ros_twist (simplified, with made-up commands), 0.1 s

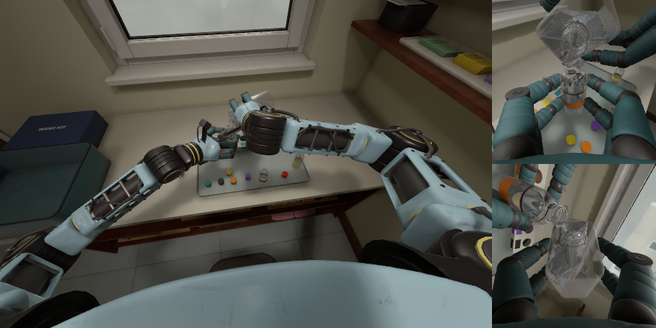R 522 -62 274, 86 6 -50, 45 35 82, 50, tips 19 -33 131, 19 33 131, -19 33 131, -19 -33 131. L 489 -13 208, 60 -71 -37, -76 -65 0, 24, tips 19 20 130, 19 -21 130, -19 -20 131, -19 20 130. Base. Head -8 56. Camera 124 -10 603, 55 -8 -83, -14 -99 0

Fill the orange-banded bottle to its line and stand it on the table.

right_twist: {linear: {x: 0.005, y: -0.003, z: -0.004}, angular: {x: 0.06, y: 0.09, z: 0.00}}
right_gripper: {position: 0.035}
right_thumb: {thumb_x: 0.000, thumb_y: 0.000, thumb_z: 0.000}
right_index: {index_x: 0.000, index_y: 0.000, index_z: 0.000}
right_middle: {middle_x: 0.000, middle_y: 0.000, middle_z: 0.000}
right_ring: {ring_x: 0.000, ring_y: 0.000, ring_z: 0.000}
left_twist: {linear: {x: 0.000, y: 0.000, z: 0.000}, angular: {x: 0.00, y: 0.00, z: 0.00}}
left_gripper: {position: 0.009}
left_thumb: {thumb_x: 0.000, thumb_y: 0.000, thumb_z: 0.000}
left_index: {index_x: 0.000, index_y: 0.000, index_z: 0.000}
left_middle: {middle_x: 0.000, middle_y: 0.000, middle_z: 0.000}
left_ring: {ring_x: 0.000, ring_y: 0.000, ring_z: 0.000}
cmd_vel: {linear: {x: 0.000, y: 0.000}, angular: {z: 0.00}}
head: {pan: 0.00, tilt: 0.00}
